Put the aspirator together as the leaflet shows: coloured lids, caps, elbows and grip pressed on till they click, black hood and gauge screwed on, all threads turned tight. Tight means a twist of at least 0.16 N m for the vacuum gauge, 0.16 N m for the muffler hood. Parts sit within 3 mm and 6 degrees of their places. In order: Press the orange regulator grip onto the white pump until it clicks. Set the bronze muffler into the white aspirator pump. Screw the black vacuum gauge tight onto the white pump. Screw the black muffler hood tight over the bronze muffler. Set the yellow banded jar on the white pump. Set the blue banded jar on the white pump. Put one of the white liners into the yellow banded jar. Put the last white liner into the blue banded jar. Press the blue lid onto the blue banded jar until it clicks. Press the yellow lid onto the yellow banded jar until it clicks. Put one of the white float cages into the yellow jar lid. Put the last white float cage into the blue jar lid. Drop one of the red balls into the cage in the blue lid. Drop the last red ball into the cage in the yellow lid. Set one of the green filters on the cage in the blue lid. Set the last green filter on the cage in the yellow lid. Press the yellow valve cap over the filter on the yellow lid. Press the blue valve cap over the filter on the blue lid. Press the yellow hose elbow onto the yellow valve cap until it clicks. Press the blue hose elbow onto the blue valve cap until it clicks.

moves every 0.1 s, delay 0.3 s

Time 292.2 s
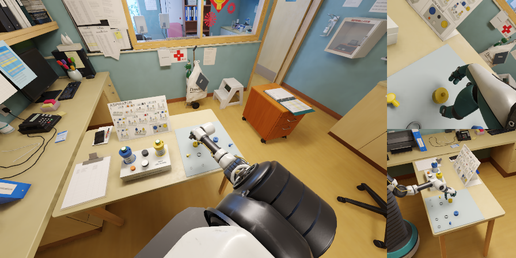C545 R504683403500600500450500587060t515509624i523584625m507584626r490540566l479539560e544621308 E457545

R499510498500499500500
R499515498t500505500i500495500m500495500
R499516499t500504500i500495500m500494500
R499516499t500504500i500495500m500494500
R499513499t500504500i500495500m500494500
R499506499t500504500i500495500m500494500
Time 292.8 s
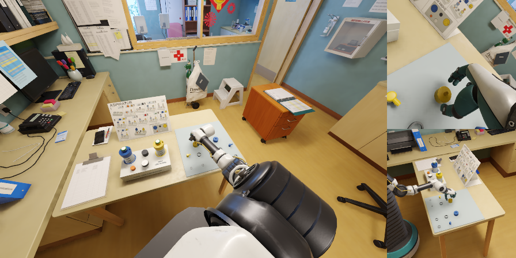C545 R504687403500600500449500586051t515513624i523579625m507579626r490540566l479539560e542622308 E457545

Rt500504500i500495500m500494500
Rt500504500i500496500m500494500
Rt500499500i500496500m500499499
Ri500495500
Rt500505500i500499500m500496499
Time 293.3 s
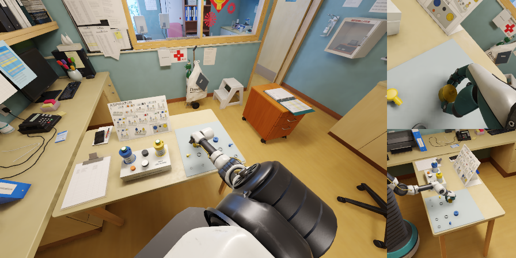C545 R504693403500600500449500586039t515518625i523572625m507571626r490540566l479539560e538622309 E457545

Rt501515498i500497499m499492498r500500498l500501498
R500497499t501516497r500500497l501500497
R500493499t501517497i499495499m500492498
R500485499i499493498m500491497r500500497l501501497
R498473498r500500497l501500497
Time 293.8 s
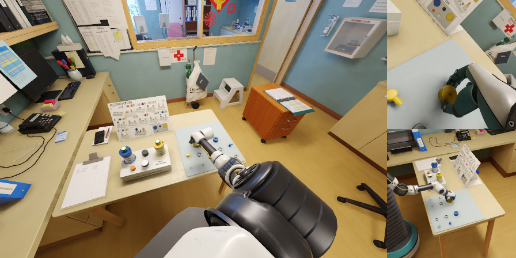C545 R504693403500600500449500586037t515517625i524569626m507569625r490540566l479539560e538622309 E457545

R495462497
R487454494r500500497l500500498
R480453490t500518496m500490497l500500498
R471456486t501520495i499492498m500489496r500501497l500500498
R464461484499500500500t501522495i499491498m500488496l500501498
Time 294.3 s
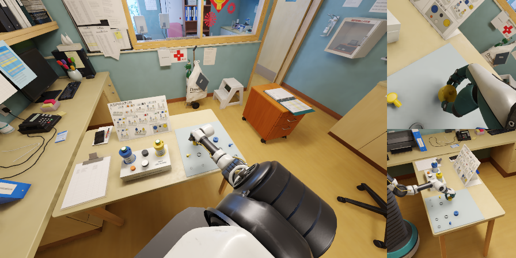C545 R503684403500600501449500586035t516519625i524569625m506569625r490540561l479539555e543622308 E457545

R459467482
R456471481r499501499
R455474480r499501499l500501499
R454474481
R455475480
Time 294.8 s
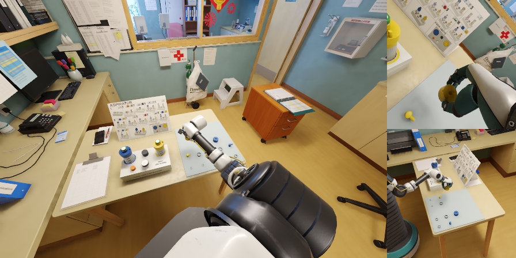C545 R488664397500600500449500586034t515520624i524569625m507569625r490541557l479540552e539624306 E457545

R455475480r500502499
R455475480
R455475480
R457479481
R462484483
